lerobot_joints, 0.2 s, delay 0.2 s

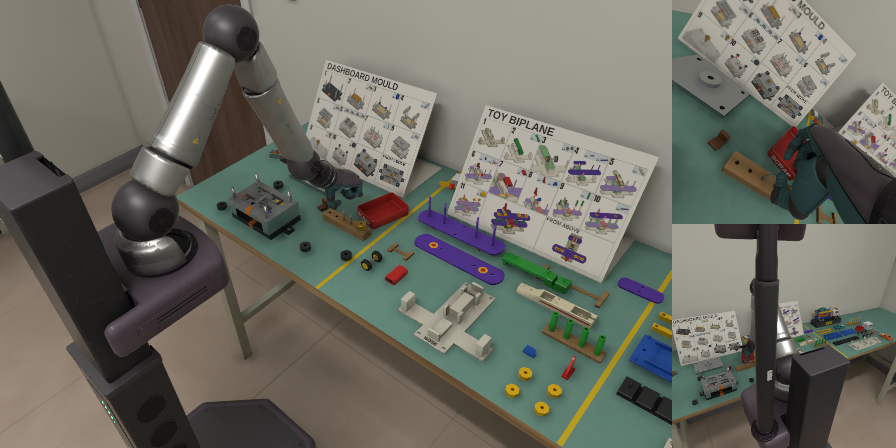R joints 0 47 -2 114 -6 -23 5, 564 7 79, 8 0 -100, 100 1 8, 9, tips 18 30 106, 18 64 108, 7 44 74, -10 40 66, -22 39 59. Torso joints 751. Base. Camera -232 -829 941, 52 58 -63, 69 -72 -8
{"j1.pos": 0.0, "j2.pos": 46.8, "j3.pos": -1.9, "j4.pos": 113.6, "j5.pos": -6.4, "j6.pos": -22.5, "j7.pos": 5.4, "grip.pos": 10, "thumb_x.pos": 17.5, "thumb_y.pos": 29.7, "thumb_z.pos": 106.3, "index_x.pos": 17.6, "index_y.pos": 64.0, "index_z.pos": 108.0, "middle_x.pos": 6.6, "middle_y.pos": 43.9, "middle_z.pos": 73.9, "ring_x.pos": -9.7, "ring_y.pos": 40.4, "ring_z.pos": 65.7, "little_x.pos": -21.5, "little_y.pos": 39.5, "little_z.pos": 59.3, "t1.pos": 751.5, "forward.pos": 0.0, "left.pos": 0.0, "turn_left.pos": 0.0}

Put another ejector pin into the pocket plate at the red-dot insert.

{"j1.pos": -0.3, "j2.pos": 49.5, "j3.pos": -2.2, "j4.pos": 112.8, "j5.pos": -6.0, "j6.pos": -24.5, "j7.pos": 5.2, "grip.pos": 10, "thumb_x.pos": 17.5, "thumb_y.pos": 29.7, "thumb_z.pos": 106.3, "index_x.pos": 18.3, "index_y.pos": 63.6, "index_z.pos": 108.0, "middle_x.pos": 6.6, "middle_y.pos": 43.9, "middle_z.pos": 74.1, "ring_x.pos": -9.7, "ring_y.pos": 40.6, "ring_z.pos": 65.1, "little_x.pos": -21.8, "little_y.pos": 39.5, "little_z.pos": 58.7, "t1.pos": 751.4, "forward.pos": -0.1, "left.pos": 0.1, "turn_left.pos": 0.0}
